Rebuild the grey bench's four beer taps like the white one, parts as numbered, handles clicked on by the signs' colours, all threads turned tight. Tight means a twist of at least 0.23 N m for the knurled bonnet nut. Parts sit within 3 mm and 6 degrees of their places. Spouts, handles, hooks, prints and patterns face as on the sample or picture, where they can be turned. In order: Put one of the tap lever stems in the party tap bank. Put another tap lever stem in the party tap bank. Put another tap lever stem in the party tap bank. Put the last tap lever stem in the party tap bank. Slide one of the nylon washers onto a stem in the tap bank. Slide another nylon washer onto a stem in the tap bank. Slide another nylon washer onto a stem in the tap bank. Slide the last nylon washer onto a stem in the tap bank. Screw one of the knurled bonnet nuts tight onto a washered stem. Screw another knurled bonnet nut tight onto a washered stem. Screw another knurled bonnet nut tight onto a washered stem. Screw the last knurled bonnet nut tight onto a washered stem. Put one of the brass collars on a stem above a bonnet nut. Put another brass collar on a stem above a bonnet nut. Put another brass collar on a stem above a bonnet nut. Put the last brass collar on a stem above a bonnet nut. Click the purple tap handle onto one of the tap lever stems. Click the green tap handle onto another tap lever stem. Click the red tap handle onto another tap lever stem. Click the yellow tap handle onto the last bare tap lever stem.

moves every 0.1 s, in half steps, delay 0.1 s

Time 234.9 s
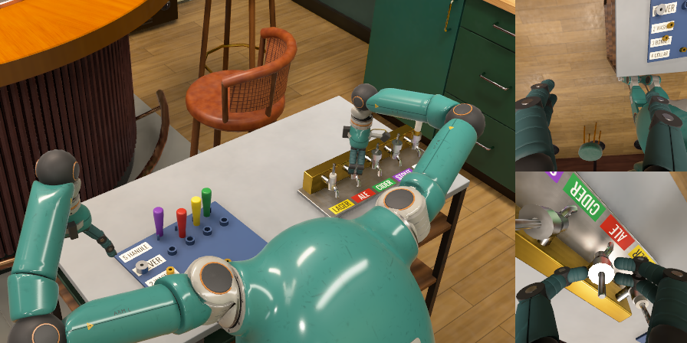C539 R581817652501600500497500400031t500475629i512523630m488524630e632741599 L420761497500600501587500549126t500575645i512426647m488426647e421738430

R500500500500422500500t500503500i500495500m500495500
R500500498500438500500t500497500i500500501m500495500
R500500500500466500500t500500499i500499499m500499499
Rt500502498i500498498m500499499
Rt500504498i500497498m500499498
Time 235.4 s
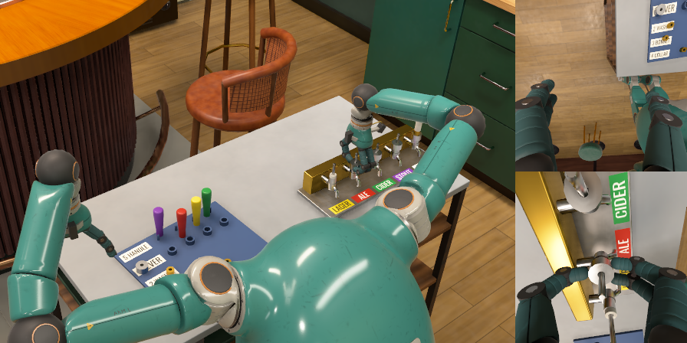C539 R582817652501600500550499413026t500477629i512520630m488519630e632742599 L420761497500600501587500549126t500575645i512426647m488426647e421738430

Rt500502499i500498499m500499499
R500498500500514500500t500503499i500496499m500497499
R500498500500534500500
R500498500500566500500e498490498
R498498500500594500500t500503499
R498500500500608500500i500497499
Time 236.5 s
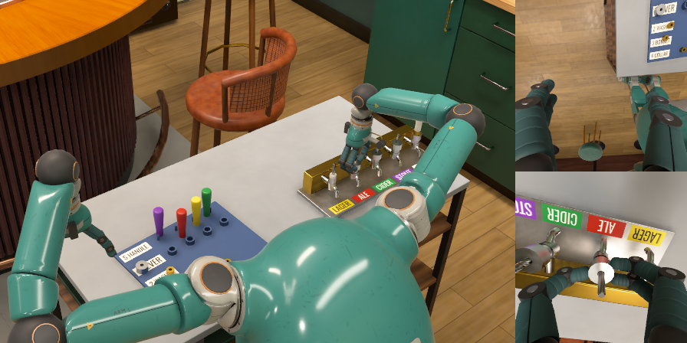C539 R582816652501600500431500428025t500477629i512519630m488518630e632741599 L420761497500600501587500549126t500575645i512426647m488426647e421738430

R500500500500540500500t500504498
Rt500505498i500496499m500497499
hold
hold
R500500498500526500500t500510496i500492497m500493497e498490498
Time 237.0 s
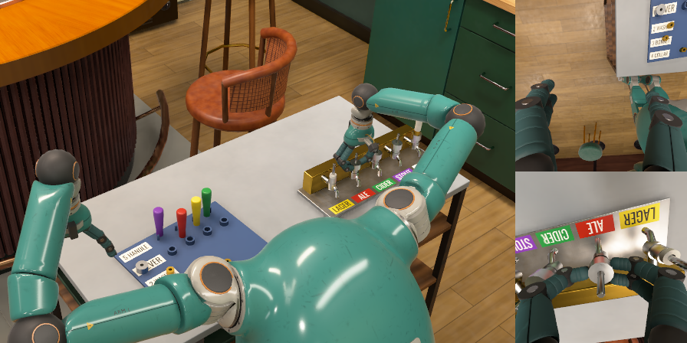C539 R582816652501600500411500454025t500477629i512519631m488518630e632742599 L420761497500600501587500549126t500575645i512426647m488426647e421738430

R500500498500554500500t500516491i500487493m500488494
R500500500500562500500t500519489i500485492m500485492
R500500500500558500500t500520489i500484492m500484492
R500500500500538498500
hold
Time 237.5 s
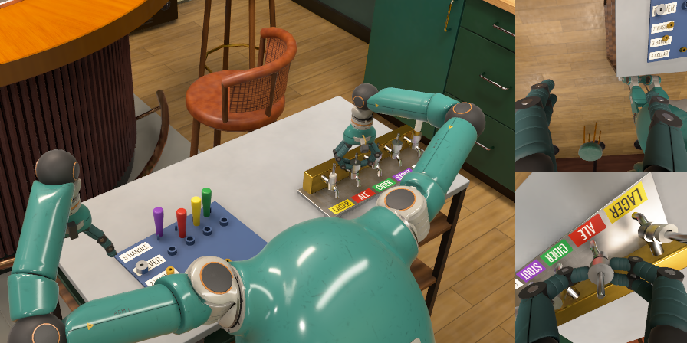C539 R582817651500600500400500497023t500478629i512518630m488519630e631740599 L420761497500600501587500549126t500575645i512426647m488426647e421738430

Rt500520488
hold
Rt500515491i500488494m500487494
R500500502502500498500t500506497i500496498m500495498
Rt500499500i500501500m500501500
R500500502500498498500t500498500i500502500m500502500
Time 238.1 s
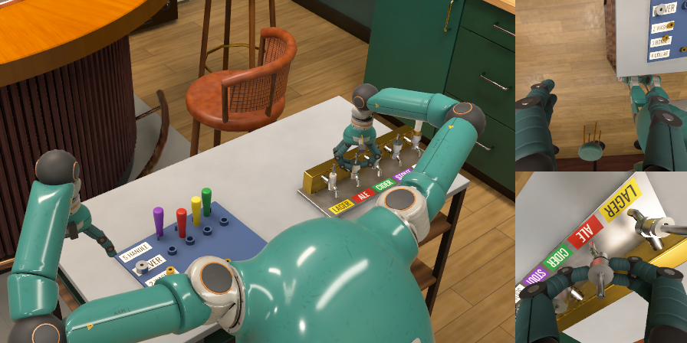C539 R582817651500600500400500499024t500478630i512518630m488519630e632740599 L420761496500600501587499549126t500575645i512426647m488426647e421738430

R498500502500496498500t500497500i500504500m500503500
R498500500500484500500t500496500i500504500m500504500
R498500500500468500500t500496500i500505500m500504500
R500500500500450500500t500498499
R500500500500434500500t500500499m500502500
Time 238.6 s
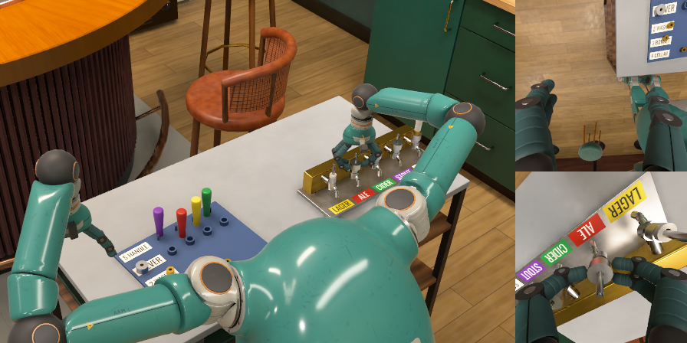C539 R581816652500600500402500481034t500473630i512523631m488523630e631741599 L420761497500600501587500549126t500575645i512426647m488426647e421738430

R502500500500428500500
R500500500500430500500t500501500
R500500500500440500500
R500500500500454500500
R500500500500474500500
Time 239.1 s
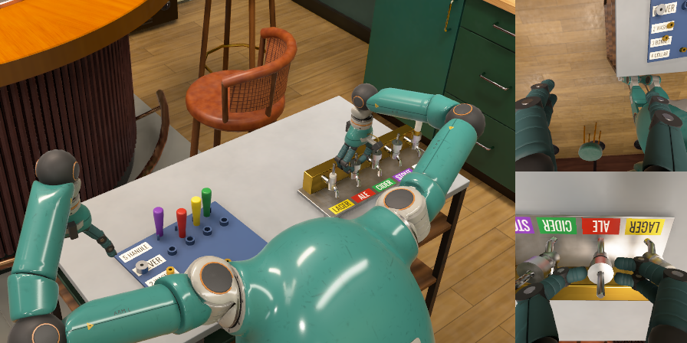C539 R581816652500600500430500428035t500473629i512525631m488525630e632742599 L420761497500600501587500549126t500575645i512426647m488426647e421738430

hold
hold
Rt500505500i500496500m500496500
Ri500495500m500495500
Rt500505500i500495500
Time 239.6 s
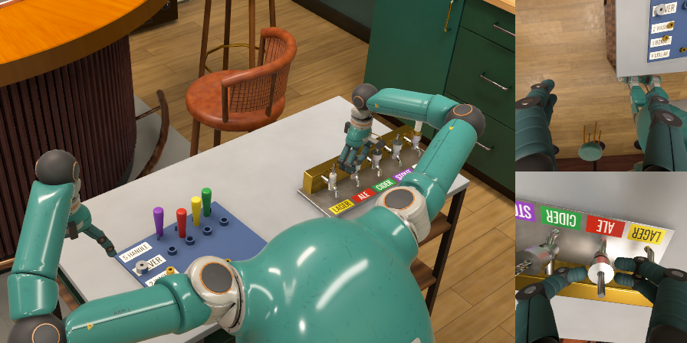C539 R581816652500600500436500423031t500476629i512523631m488523630e632742599 L420761497500600501587500549126t500575645i512426647m488426647e421738430

Rt500498500i500495500m500495500
Ri500499500m500495500
Rm500495500
Rt500504498i500497498m500499499
Rt500512495i500491496m500493496
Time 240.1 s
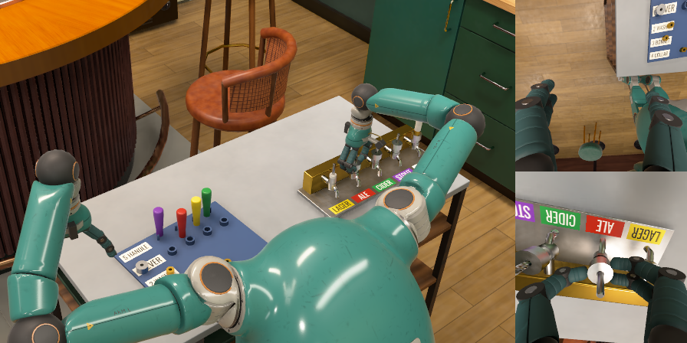C539 R581816652500600500436500423027t500475630i512520631m488518631e632742599 L420761496500600501587499549126t500575645i512426647m488426647e421738430

R502500500500502500500t500513494i500490495m500492495
R500500500500520500500i500490495m500491495
R500500500500538500500t500513493i500488494m500489494
R500500500500544500500t500515492i500487494m500487493e496492500
R500500500500544500500t500517491i500485493m500486493
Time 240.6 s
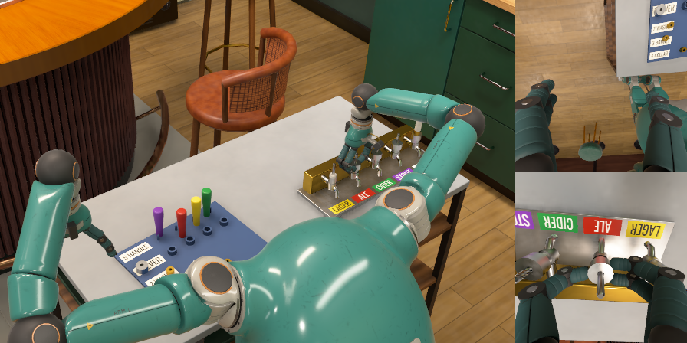C539 R581817652500600500426500433024t500477629i512519630m488518630e632742599 L420761497500600501587500549126t500575645i512426647m488426647e421738430

R500498500502528500500t500518490i500485492m500485492
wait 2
Rt500514493i500489495m500488494
Rt500505498i500496498m500496498
R500500502500500498500t500499500i500501500m500501500
R500500502500496498500t500498500i500502500m500502500
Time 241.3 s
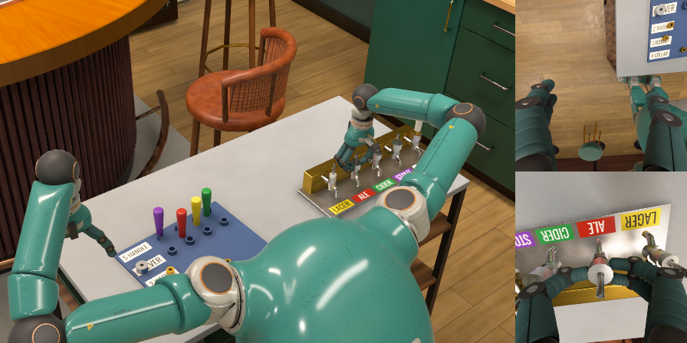C539 R582816651500600500414500449024t500477629i512518630m488518630e632741599 L420761496500600501587500549126t500575645i512426647m488426647e421738430

R498500500500484500500t500496500i500503500m500503500
R500500500500468500500t500495500i500504500m500504500
R500500500500448500500i500504500
R500500500500434500500t500499500i500504500m500504500
R500500500500430500500t500501500
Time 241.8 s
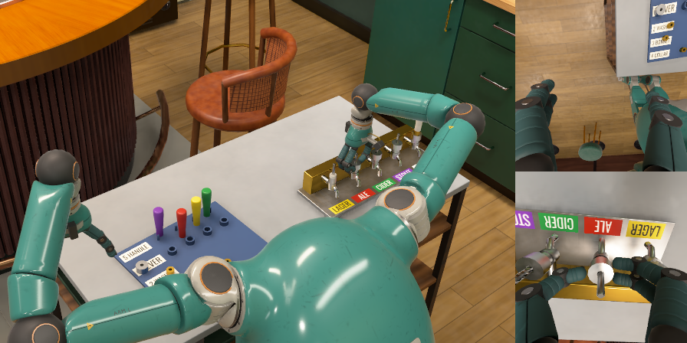C539 R581816652501600500439500421034t500472629i512523631m488523631e632741599 L420761497500600501587500549126t500575645i512426647m488426647e421738430

R500500500500430500500
R500500500500440500500
R500500500500454500500t500501500
R500500500500474500500
hold
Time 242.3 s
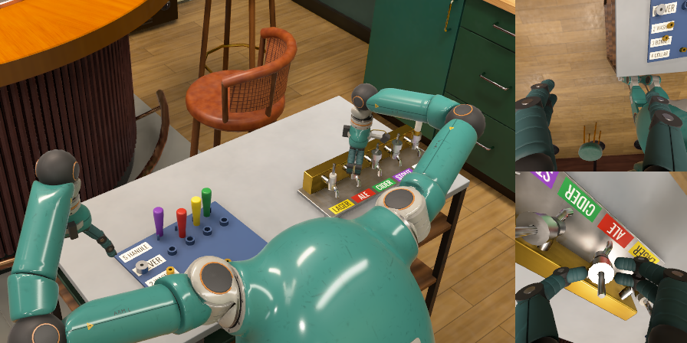C539 R582816652501600500482500402034t500474629i512525631m488525631e632742599 L420761497500600501587500549126t500575645i512426647m488426647e421738430

hold
R500500500500500500500t500504500i500496500m500496500
Rt500505500i500495500m500495500
Ri500495500m500495500
Rt500498500i500495500m500495500
Ri500499500m500495500
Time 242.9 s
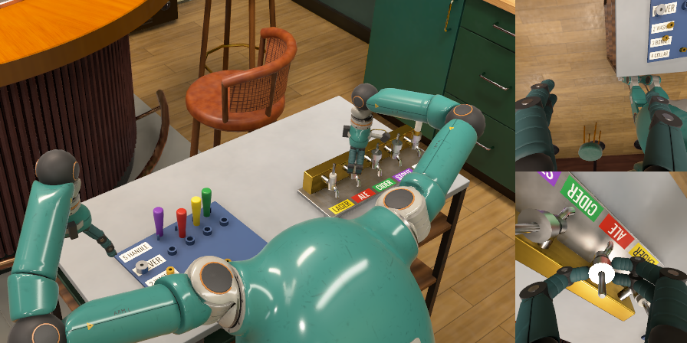C539 R582816652501600500483500401026t500477629i512521631m488521631e632742599 L420761497500600501587500549126t500575645i512426647m488426647e421738430

Rt500499500m500499500
Rt500508497i500494497m500495497
Rt500515493i500489494m500490494
R500500500500504500500
R500500500500520500500t500513494i500488495m500488495
R500500500500536500500t500514493i500487494m500487494
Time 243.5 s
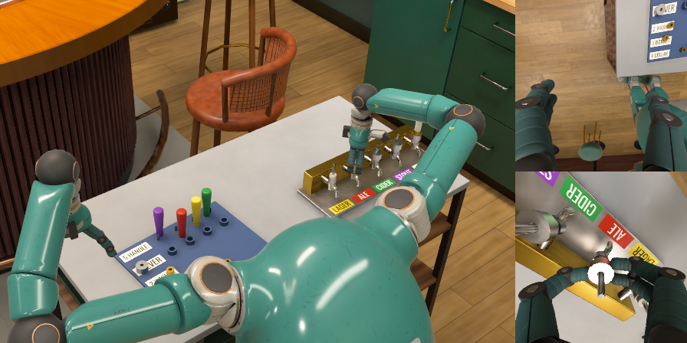C539 R582816652501600500480500402024t500478629i512519630m488518630e632742599 L420761497500600501587500549126t500575645i512426647m488426647e421738430

R500500500500546500500t500516491i500486493m500486493
R500500500500544500500t500518490i500484492m500484492e496492500
R498500502502528500500t500519489m500483491
R496500502
hold
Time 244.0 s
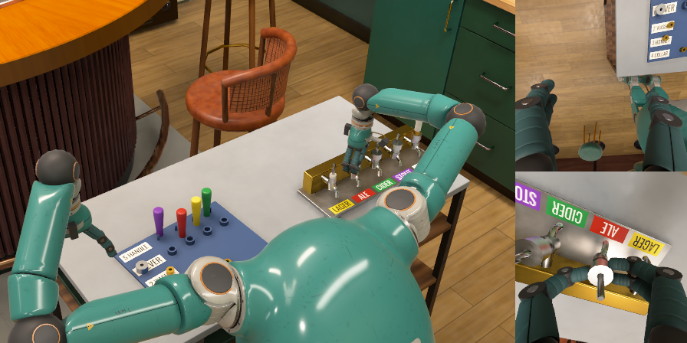C539 R582816651501600500451500413023t500478629i512517630m488519630e632741599 L420761496500600501587500549126t500575645i512426647m488426647e421738430

hold
R496500504500516500500
R496500504500532500500
R494500504502538500500
R494500504502540500500
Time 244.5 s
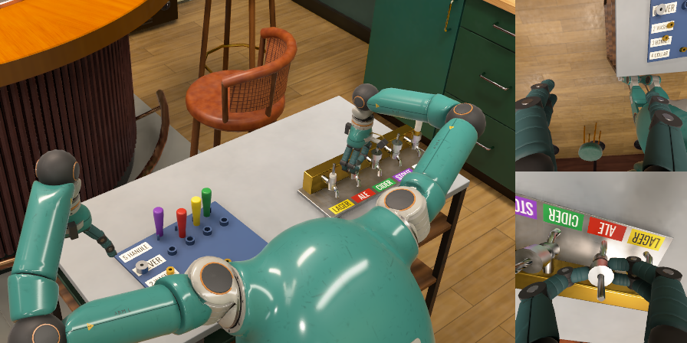C539 R582817651501600499439500421023t500478629i512517630m488520631e632741599 L420761496500600501587500549126t500575645i512426647m488426647e421738430

R494500504502540500500
R494500504502538500500
R494500506502524500500i500488494m500481491
hold
hold
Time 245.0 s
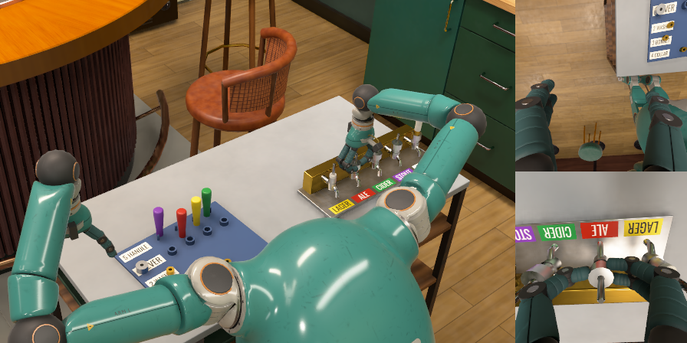C539 R582817650501600499420501441022t500478629i512514630m488520631e632741599 L420761496500600501587499549126t500575645i512426647m488426647e421738430

R493500508502524502500
R493500508502548502500
R493498510502556500500
R493498510502554500500i500492495m500481490
R495498512502534500500
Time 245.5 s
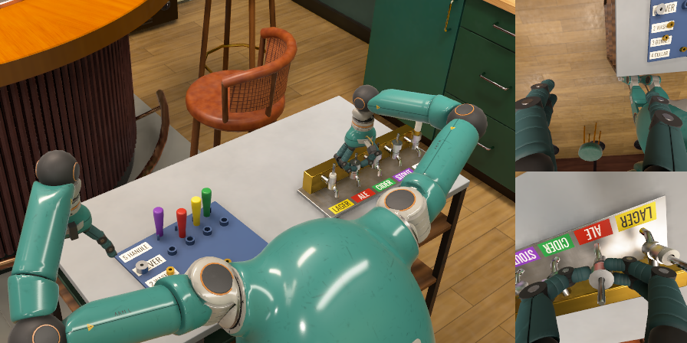C539 R582817650501600500405501469020t500479629i512511629m488521631e632741599 L420761496500600501587499549126t500575645i512426647m488426647e421738430

R495498510500514502500i500495496m500480489
Rt500521487i500493496m500476488
hold
hold
hold
hold
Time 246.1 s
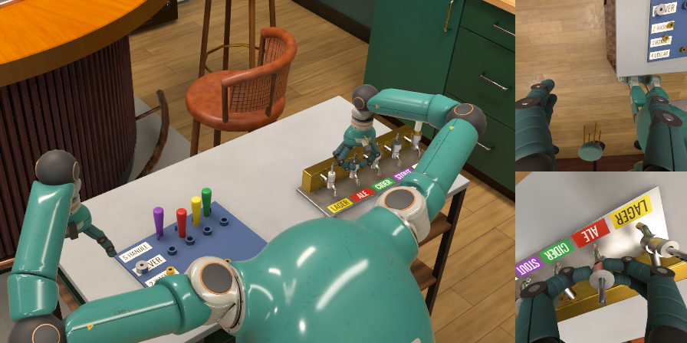C539 R582817651500600500402500479019t500480630i512510629m488521632e632741599 L420761496500600501587499549126t500575645i512426647m488426647e421738430

hold
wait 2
Rt500513493i500496498m500484493
R500498504500498500500t500502499i500499500m500497499
R498498504t500499500i500501500m500501500
R498500506500496500500t500497500i500503500m500502500
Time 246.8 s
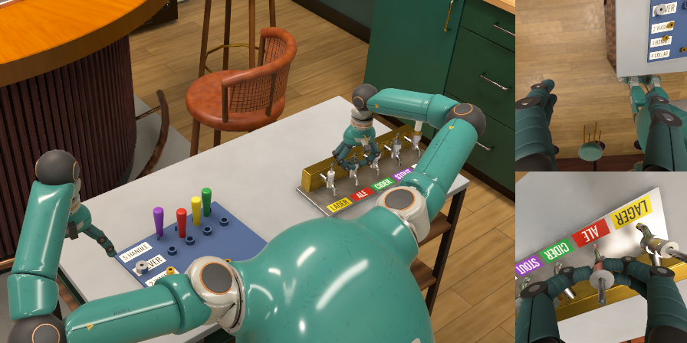C539 R581817651500600500402500478020t500479630i512510630m488522632e632741599 L420761496500600501587499549126t500575645i512426647m488426647e421738430

R497500508500482500500t500496500i500504500m500503500
R495500510500464500500t500494500i500510500m500506500
R495500510500432500500t500494499i500515500m500506499
R498500506500404500500t500496499i500515500m500501499e494496502
R500500502500392500500t500500499i500508501m500498499
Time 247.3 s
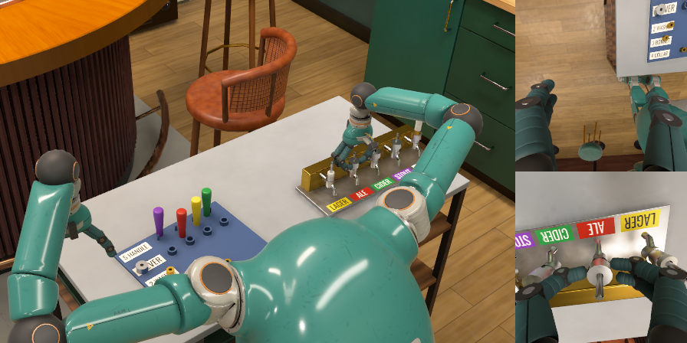C539 R581817653500600500418500443036t500472630i512522630m488528632e631742600 L420761497500600501587500549126t500575645i512426647m488426647e421738430

R500498500502390500500t500502500i500501501
R500500498502388500500
R500500500500388500500
R500500500500388500500
R500500500500392500500
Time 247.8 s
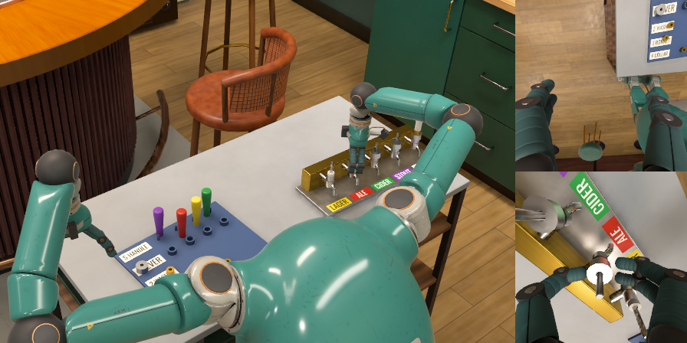C539 R581816653500600500508500400035t500474629i512526631m488526631e631742600 L420761497500600501587500549126t500575645i512426647m488426647e421738430

R502500500500406500500e500496498
R500500500500426500500
R500500500500458500500
R500500500
hold
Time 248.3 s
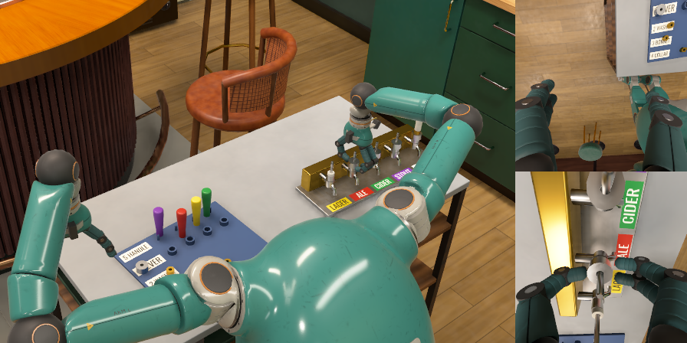C539 R581817653501600500567499426035t500474629i512525631m488526631e631742600 L420761497500600501587500550126t500575645i512426647m488426647e421738430

hold
R498500502t500504500i500495500m500495500
R498500504
Rt500504500i500495500m500495500
R500500500500502500500t500503500i500495500m500495500
R500500500500518500500t500498500i500499500m500495500
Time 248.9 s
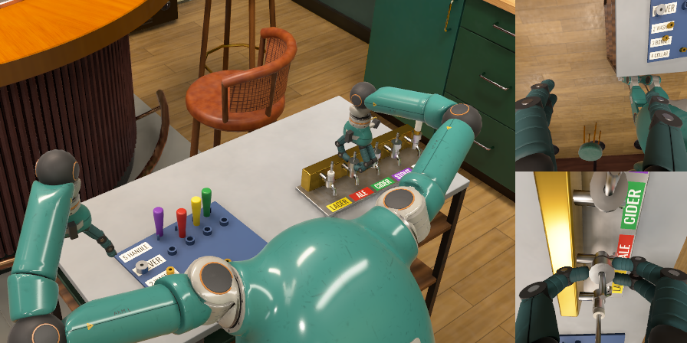C539 R581816654501600500567499425027t500477630i512521631m488521631e630742600 L420761497500600501587500549126t500575645i512426647m488426647e421738430

R500500500500538500500t500501499i500498499m500497499
R500500500500546500500t500509495i500492496m500492496
R498500500500546500500t500517491i500487494m500488493
R498500500500546500500t500512493i500490495m500490494
R498500500500542500500t500513493i500489495m500488494
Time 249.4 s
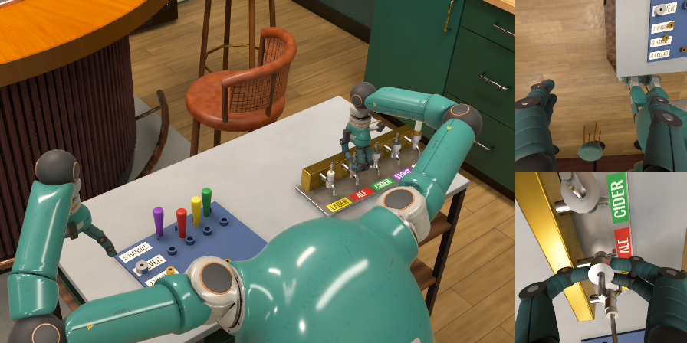C539 R581817654501600500536500407023t500479629i512519630m488519631e630742600 L420761497500600501587500549126t500575645i512426647m488426647e421738430

R496500498500526500500t500515492i500488494m500486493
R496500498500510500500t500516490i500487493m500484491
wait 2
Rt500509496i500493497m500491496
Rt500500501i500499500m500499500
Rt500498500i500501500m500501500
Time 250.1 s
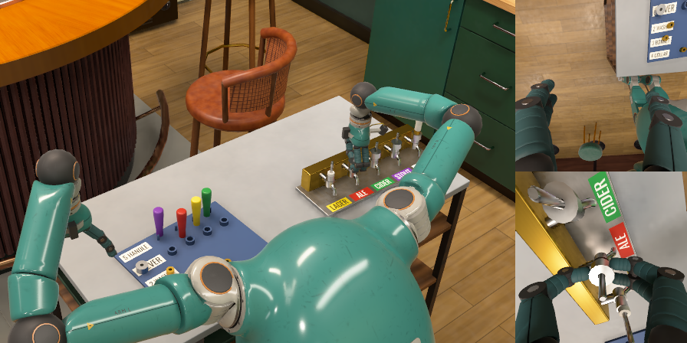C539 R581817654501600500522499402024t500479629i512518630m488520631e630742601 L420761497500600501587500549126t500575645i512426647m488426647e421738430

Rt500497500i500503500m500503500
R496500498t500496500i500504500m500504500
Ri500504500m500504500
Rt500498500
Ri500502500
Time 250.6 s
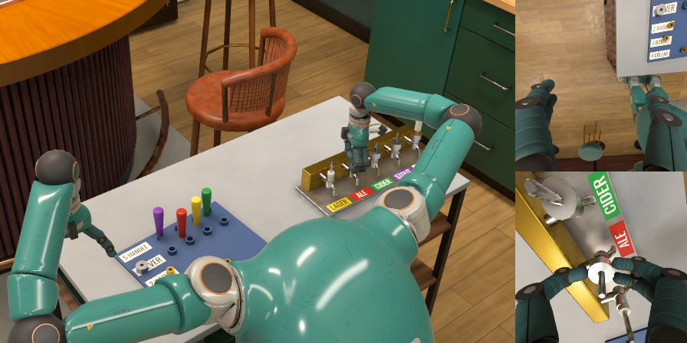C539 R580816653501600500521500402032t500474629i512522630m488523631e630742601 L420761496500600501587500550126t500575645i512426647m488426647e421738430

Ri500502500
hold
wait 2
R500480500
R500458500t500498500i500503500m500503499
R502438502500504500500
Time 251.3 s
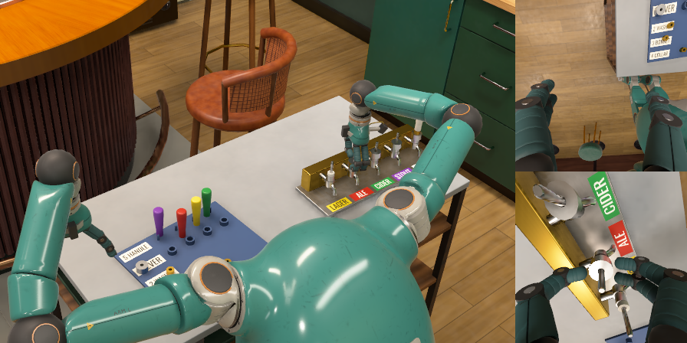C539 R580814653501600500521500402035t500473629i512525631m488525631e630742600 L420761497500600501587500549126t500575645i512426647m488426647e421738430

R506428504500512500500i500502500
R519438515500542500500m500501500e505480490
R536460526500574500500e502484494
R546480533500590500500
R550496535500596500500
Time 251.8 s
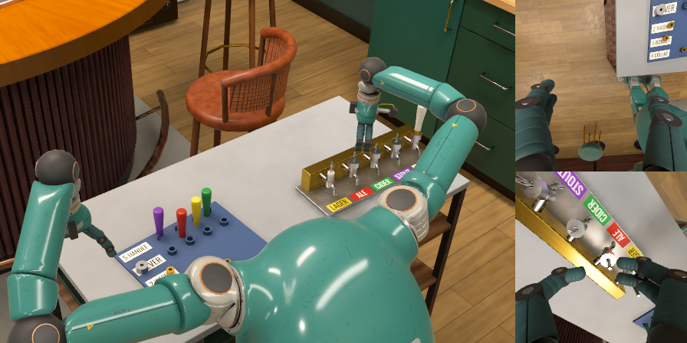C539 R586799657500600500481500402039t500471629i512527631m488528630e631737598 L420761497500600500587500549126t500575645i512426647m488426647e421738430

R550506537500598500500
R546514533500590500500
R532522524500562500500
R517526513500534498500
R506516506
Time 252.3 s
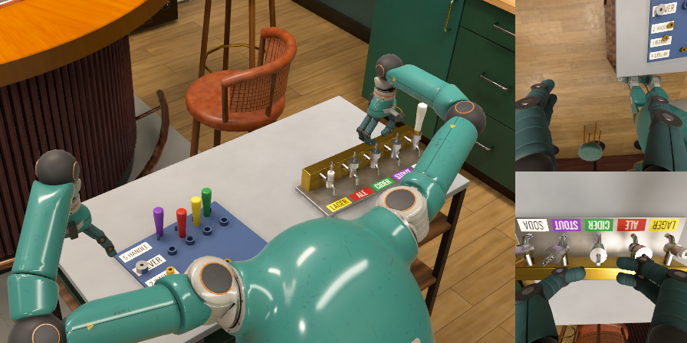C539 R598803665501600500418500442039t500471629i512527631m488528630e631740599 L420761497500600501587500549126t500575645i512426647m488426647e421738430

R502506502500502500500
hold
hold
R498510498
R498522498502500500500
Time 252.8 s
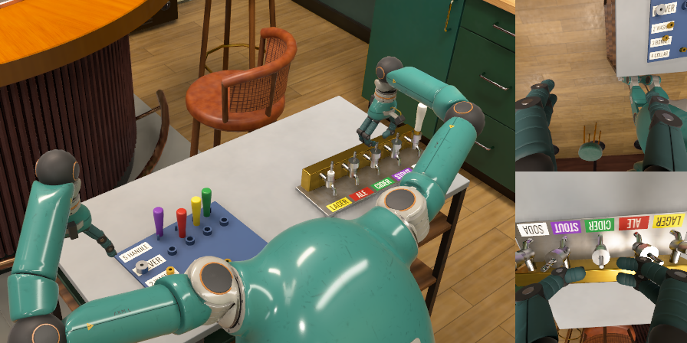C539 R598804666500600500418500443039t500471629i512527631m488528630e631740599 L420761497500600501587500549126t500575645i512426647m488426647e421738430

R500536498
R500542500
R500542500
R500536500t500505500i500496500m500496500
R500524500t500506500i500495500m500495500
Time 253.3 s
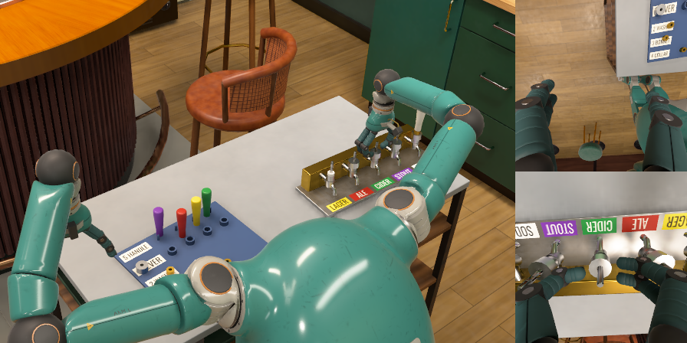C539 R598814665501600500418501443039t500471629i512527631m488528630e631742600 L420761497500600501587500549126t500575645i512426647m488426647e421738430

R500512500i500495500
R500504500t500500501i500495500m500495500
Rt500497500i500495500m500495500
Rt500497500i500495500m500495500
Ri500495500m500495500
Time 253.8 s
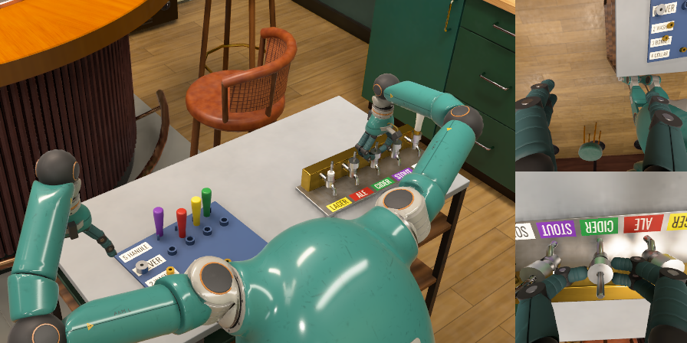C539 R598816665501600500418501443029t500474630i512520631m488520630e631743600 L420761497500600501587500549126t500575645i512426647m488426647e421738430

Ri500495500m500495500
Ri500500499m500495500
Rt500506499i500497499m500498499
Rt500514495i500492496m500493496
R502500502500504500500t500520490i500486492m500487492
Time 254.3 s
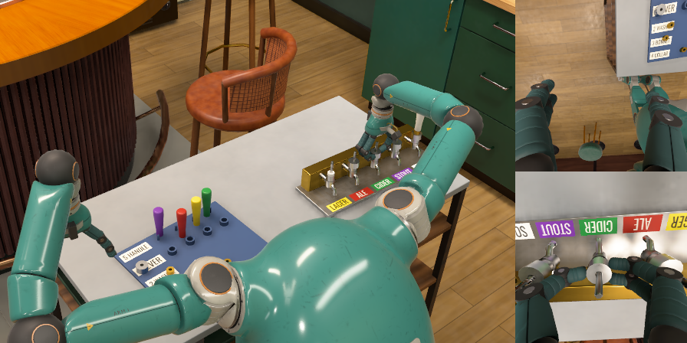C539 R598816665501600500418501443025t500475629i512517631m488517631e631743600 L420761496500600501587499549126t500575645i512426647m488426647e421738430

R500500502500522500500t500515492i500487493m500488493
R500500500500542500500t500514493
R500500502500550500500t500515492i500486493m500486493e496490498
R500500502500552500500t500517491i500485492m500484491
R500500504502554500500t500518490m500483491
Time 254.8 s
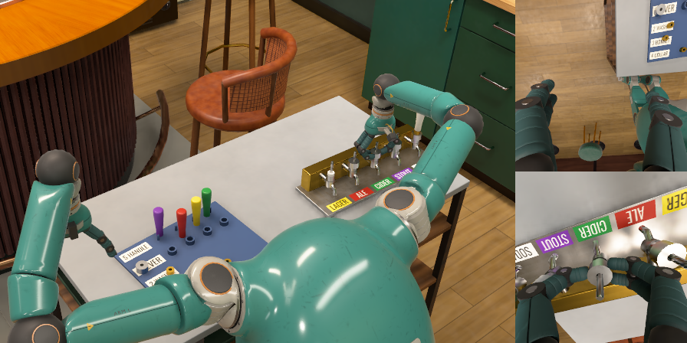C539 R598816665501600500405500469023t500477629i512516630m488518631e631743600 L420761496500600501587499549126t500575645i512426647m488426647e421738430

R500500506502556500500m500482490
R500500506500556500500
R501500508500552500500
R501500510502534500500
hold
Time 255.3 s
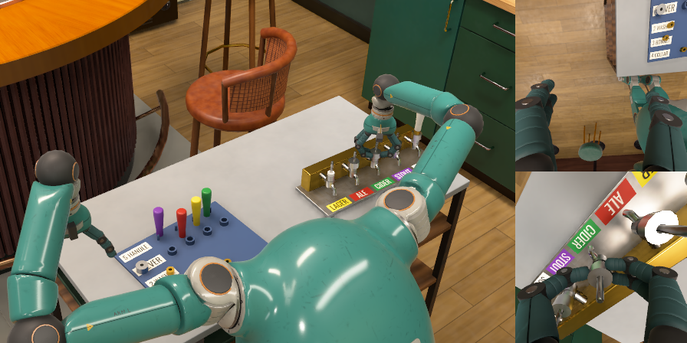C539 R597816664501600500401501516021t500477629i512512630m488519631e631742600 L420761496500600501587499549126t500575645i512426647m488426647e421738430

Ri500491493
hold
Rt500514493i500493495m500485492
Rt500505498i500498499m500495498
Rt500499500i500501500m500501500
Rt500498500i500502500m500502500
Rt500496500i500503500m500503500
Rt500496500i500503500m500504500
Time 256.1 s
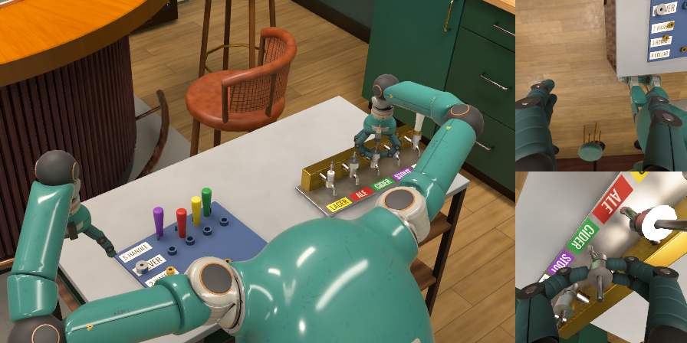C539 R598816665500600500401500517026t500475630i512515630m488520631e631742600 L420761496500600501587499549126t500575645i512426647m488426647e421738430

Rt500495500i500510500m500505500
Rt500498500i500511500
Rt500501500
Rt500503500i500503500
Ri500499500m500500499
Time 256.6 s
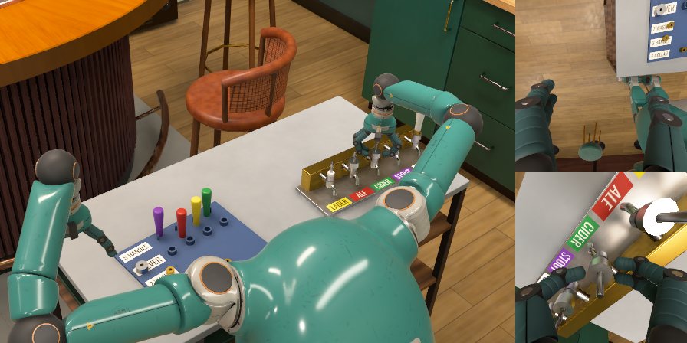C539 R598816666500600501402500518037t500471629i512526631m488525631e631742600 L420761497500600501587500549126t500575645i512426647m488426647e421738430

hold
hold
R500484498
R500466498t500498500i500502500m500502500
R500446500
R502436502
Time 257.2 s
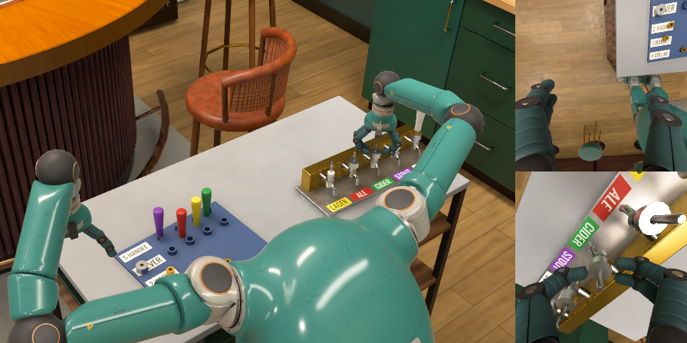C539 R598813665500600501402500518035t500474629i512525631m488525630e631741600 L420761497500600501587500549126t500575645i512426647m488426647e421738430

R513438509
R527450520
R546470535
R561490546
R559506544500498498500
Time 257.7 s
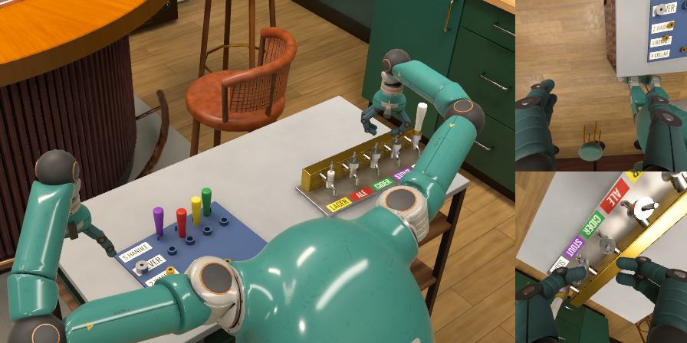C539 R606799671500600500402500518038t500472629i512527631m488527630e629740601 L420761496500600501587499549126t500575645i512426647m488426647e421738430

R548516535
R531522522
R515522511
R504514504
R500504500500500500500
